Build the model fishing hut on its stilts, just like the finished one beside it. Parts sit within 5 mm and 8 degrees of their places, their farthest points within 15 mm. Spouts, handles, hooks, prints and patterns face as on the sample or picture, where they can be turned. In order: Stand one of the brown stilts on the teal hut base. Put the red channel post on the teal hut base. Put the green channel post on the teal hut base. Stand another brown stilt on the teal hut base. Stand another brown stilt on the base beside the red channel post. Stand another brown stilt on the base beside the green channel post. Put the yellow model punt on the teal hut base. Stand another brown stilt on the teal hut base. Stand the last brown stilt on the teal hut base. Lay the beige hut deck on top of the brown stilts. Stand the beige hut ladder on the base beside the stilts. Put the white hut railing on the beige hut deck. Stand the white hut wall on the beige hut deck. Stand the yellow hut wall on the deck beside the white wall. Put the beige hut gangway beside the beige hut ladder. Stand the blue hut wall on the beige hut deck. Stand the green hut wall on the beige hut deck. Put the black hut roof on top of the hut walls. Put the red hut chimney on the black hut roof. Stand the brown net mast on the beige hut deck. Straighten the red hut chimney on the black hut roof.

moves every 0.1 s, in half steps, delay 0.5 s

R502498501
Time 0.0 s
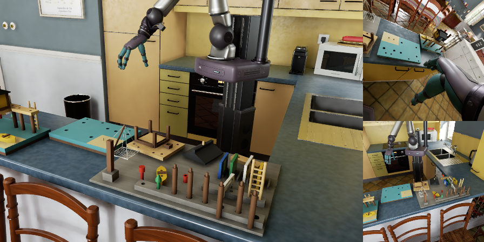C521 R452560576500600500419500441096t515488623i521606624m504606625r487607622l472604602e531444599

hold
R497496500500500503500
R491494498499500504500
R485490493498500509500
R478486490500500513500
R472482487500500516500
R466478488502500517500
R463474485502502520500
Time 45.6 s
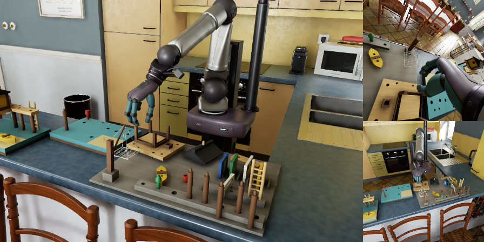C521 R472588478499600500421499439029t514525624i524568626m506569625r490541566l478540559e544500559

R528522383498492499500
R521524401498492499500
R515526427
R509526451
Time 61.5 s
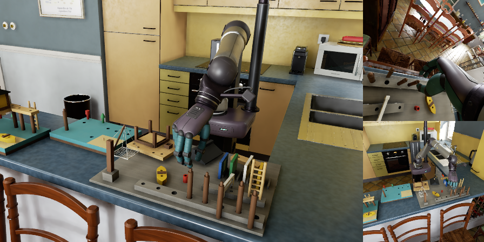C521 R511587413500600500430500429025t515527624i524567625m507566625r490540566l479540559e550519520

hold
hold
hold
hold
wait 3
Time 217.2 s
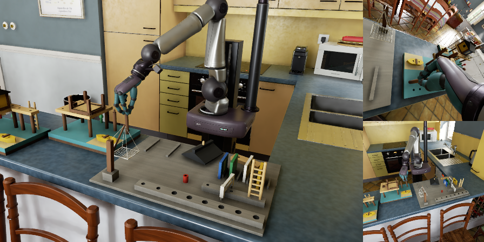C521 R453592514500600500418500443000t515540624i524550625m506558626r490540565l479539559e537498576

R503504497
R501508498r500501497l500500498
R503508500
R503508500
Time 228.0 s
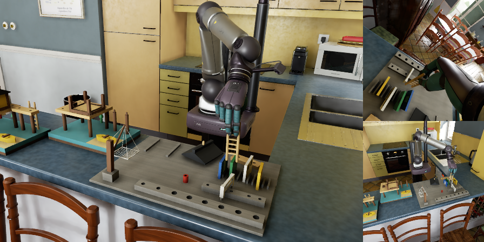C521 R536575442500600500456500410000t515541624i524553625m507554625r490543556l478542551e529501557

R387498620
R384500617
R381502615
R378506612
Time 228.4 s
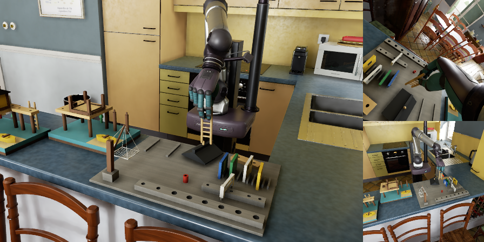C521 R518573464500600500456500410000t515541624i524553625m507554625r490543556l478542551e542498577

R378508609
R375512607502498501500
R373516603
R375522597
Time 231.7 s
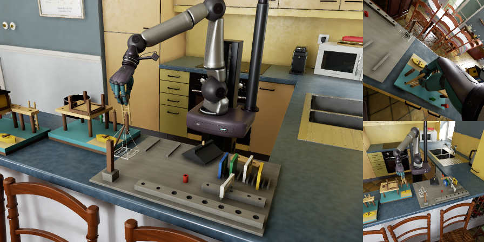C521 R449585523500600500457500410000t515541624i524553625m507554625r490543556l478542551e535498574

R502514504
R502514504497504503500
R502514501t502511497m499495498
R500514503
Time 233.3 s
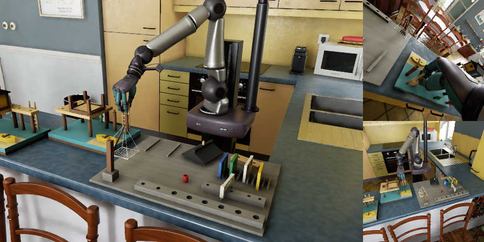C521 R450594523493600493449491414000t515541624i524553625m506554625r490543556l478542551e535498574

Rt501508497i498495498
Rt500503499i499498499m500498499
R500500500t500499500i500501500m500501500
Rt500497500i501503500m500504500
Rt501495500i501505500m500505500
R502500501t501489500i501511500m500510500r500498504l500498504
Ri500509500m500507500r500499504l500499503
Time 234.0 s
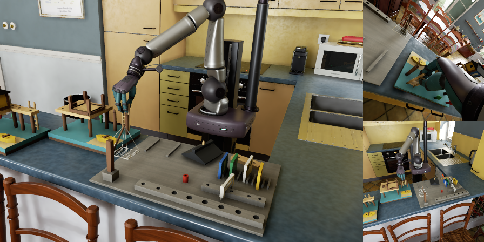C521 R450594523493600493449490414000t515541624i524553625m506554625r490543556l478542551e535498574

Rt500495500i499505500m500503500r500498507l501498506
Ri499500500m500499500r500500504
Rr500500504l500500503
Rr500500502l500500502
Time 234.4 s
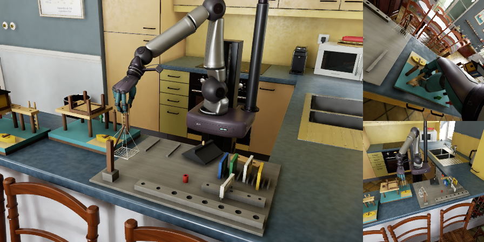C521 R450594523493600493449491414005t515537624i525557625m506559625r490543556l478542551e535498574

R500498500r500500502
hold
Rr500500501l501500501
Rr500499501
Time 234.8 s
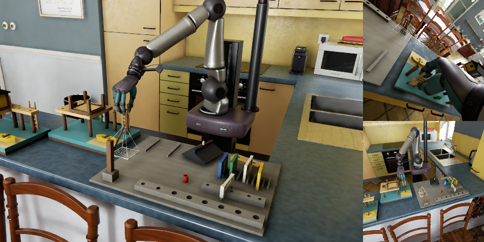C521 R450594523493600493449491414018t515530624i524563625m506563625r490541563l478539557e535498574

hold
R500498503r500499501l500500501
hold
hold
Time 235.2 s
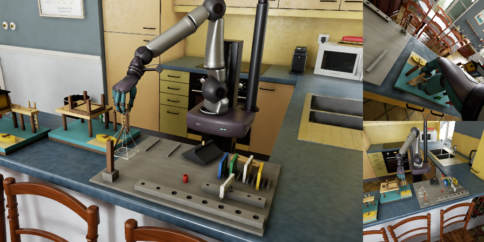C521 R450594523493600493449491414017t515530624i524563625m506563625r490541565l478539559e535498574

hold
hold
R500498500
R500488500
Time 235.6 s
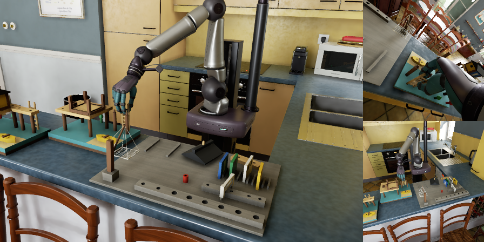C521 R450594523493600493449491414017t515530624i524563625m506563625r490540566l479539559e535498574

R502478501
R502466501
R502458501t500494500i500506500m500506500
R503446497t500482500i500518500m500518500
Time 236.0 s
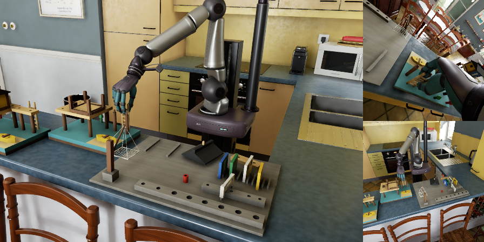C521 R450594523493600493449491414017t515530624i524563625m506563625r490540566l478539560e535498574

R510440490t500475500i500524500m500525500
R531444468i500520500m500520500
R550454445
R566470425
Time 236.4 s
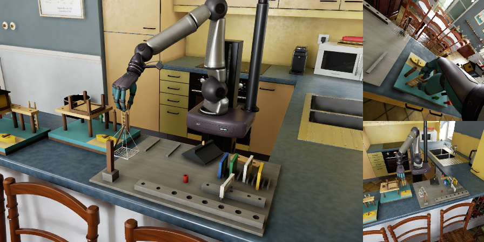C521 R450589523493600493449491414019t515530624i524564625m506564625r490540566l478539560e538498575

R575482417
R578490414
R577496415
R567504423
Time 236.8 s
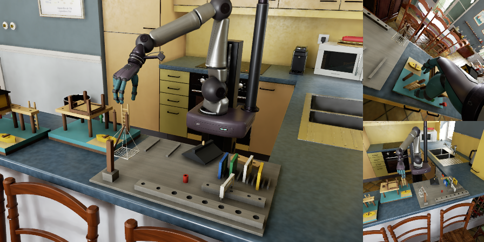C521 R454580519493600493449490414067t515506624i524588626m506589625r490540566l478539560e544498578

R559510434
R545514451
R532516467
R518516481
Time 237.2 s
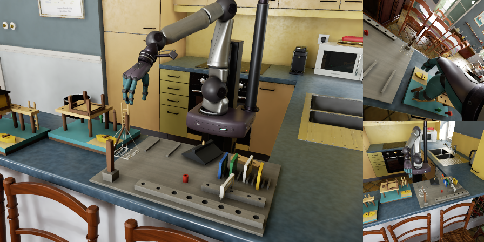C521 R466578504493600494449491414070t515504624i524589626m506589625r490540566l478539560e548498581

R508512491
hold
hold
hold
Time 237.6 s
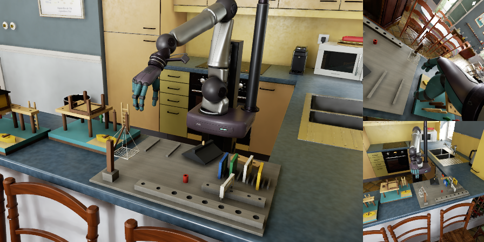C521 R475580495493600494449491414070t515504624i524589626m506589625r490540566l478539560e548498581

hold
hold
hold
hold
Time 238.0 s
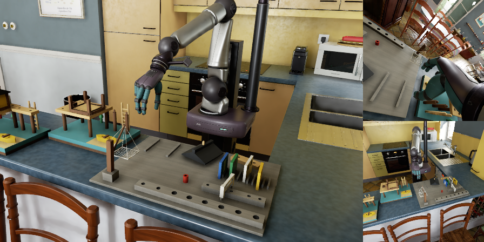C521 R476581493493600493449491414070t515504624i524589626m506589625r490540566l478539560e547498581

R497500503
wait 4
Rt500499500i500501500m500499500
Rt500496500i498505500m499487497
Rt500490500i495511500m498466482
Rt500486499i494512499m499459463
Rt500488499i494511498m501469459
Rt500493499i496506498m501487471
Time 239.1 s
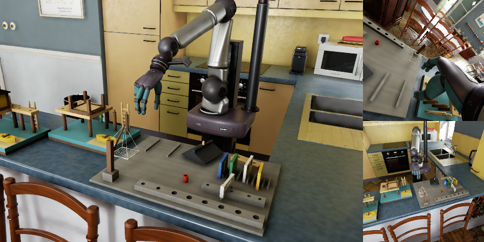C521 R476581493493600493449491414070t515504624i524589626m506589625r490540566l478539560e547498581

hold
Ri499500500m500499494
Rm500500495
R504494498t500504501i499497501
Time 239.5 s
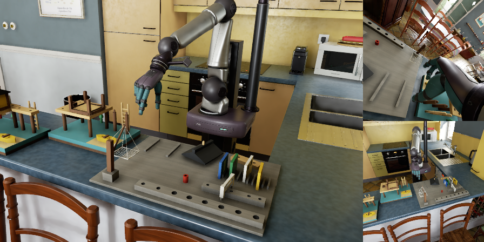C521 R476581493493600493449491414068t515493624i519601625m505550598r490540566l478539560e547498581

R509486492
R520480478t500504501
R533482462501500498500t500506501i500497501l501500499
R550488445t500501500i501500500l501500500
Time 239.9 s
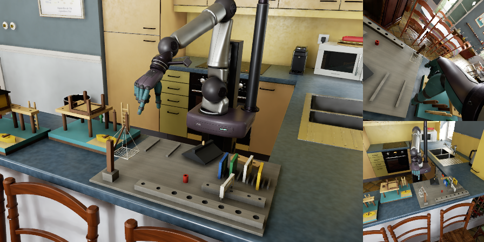C521 R476581493493600493449491414071t515488623i516604624m506543576r490540566l478539560e547498581

R565494426503500497500i500501500
R580502411
R592508397503500497500
R599514387503500497500
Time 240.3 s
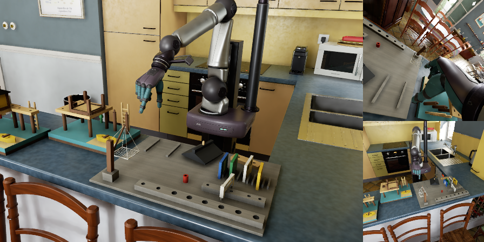C521 R479579490493600493449491414063t515493624i515600626m506544574r490540566l478539560e547498581

R603520383503500497500e431506433
R604524381501500496500
R604528381501500496500
R603532383501500496500
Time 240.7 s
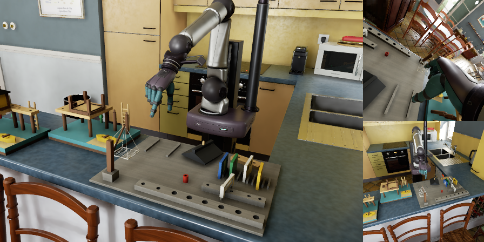C521 R489579479494600495449493414063t515493624i515600625m506544574r490540566l479539560e544498579

R602538384503500497500
R600542390503500497500
R593546398
R582548412500500497500
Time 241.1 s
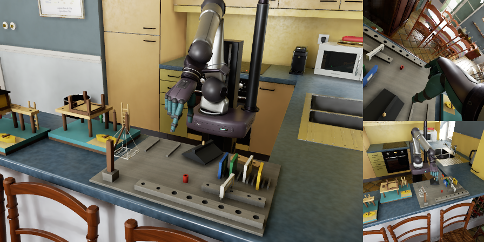C521 R506582459496600497449496414064t515493624i515601625m506544574r490540566l479539560e534498569

R568550426500500497500
R550546445
R533542462
R519534480500500500500
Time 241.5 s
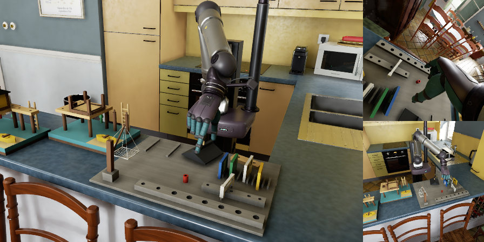C521 R526590436499600499450499414064t515493624i515601625m506544574r490540566l479539560e527506544

R509522492
R503512500
hold
hold
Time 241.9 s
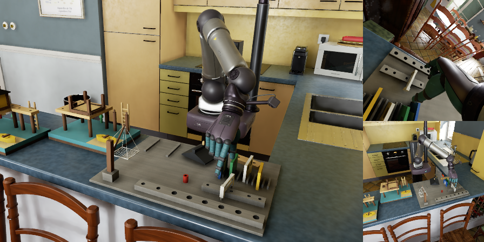C521 R536598425500600500450500414064t515493624i515601625m506544574r490540566l479539560e529512531

hold
hold
hold
hold
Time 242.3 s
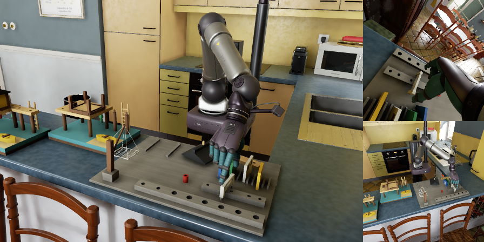C521 R537601424500600500449500414064t515493624i515601625m506544574r490540566l479539560e529513529

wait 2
R499504502
R499512504
R499522504
R499528504
R499530504
R499528504t500506500i500496500e494510488
R499520504e493508489
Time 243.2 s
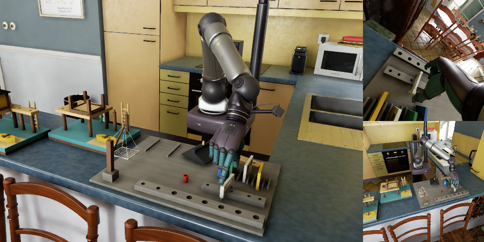C521 R537602424500600500449500414064t515493624i515601625m506544574r490540566l479539560e529514528

R497512503i500495500e494506492
Rt499505500i500496500e498502496
Rt499506500i500495500
Ri500495500
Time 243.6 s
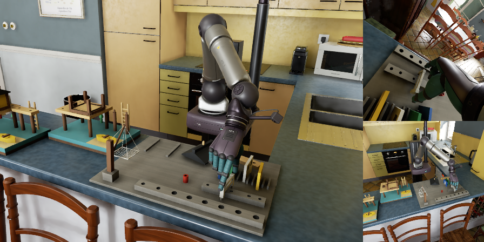C521 R537608424500600500450500414062t515494624i515600625m506544574r490540566l479539560e530515527

R500498503t500502500i500498500
Rt501506501i500494501m501500498r500500498l500500498
Rt501508501i500493501m501500497r500500497
Rt500509501i500491501m500500497l501500497
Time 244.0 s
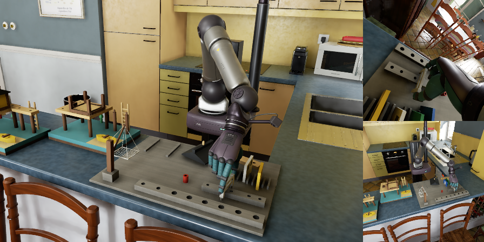C521 R537609424500600500450500414053t515501624i515594625m506544574r490540566l479539560e529515526

Rm500500497r500500497
Rt500508500m500500497r500500497l501500498
Rm500500497l500500498
Rm500500497r500500497l500500498
hold
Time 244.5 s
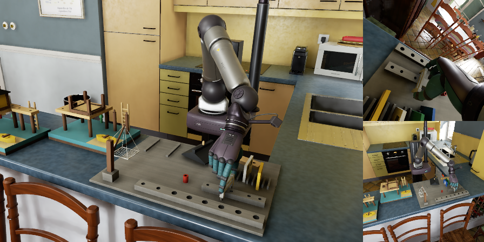C521 R537609424500600500450500414051t515503625i515593625m506544571r490540563l479539557e529515526

R499494502m500500497r500501498l500501498
R499484502
R499466504
R495448509500502500500m500501499r500501499l500501499
R486430520500506500500
R474416538500512500500
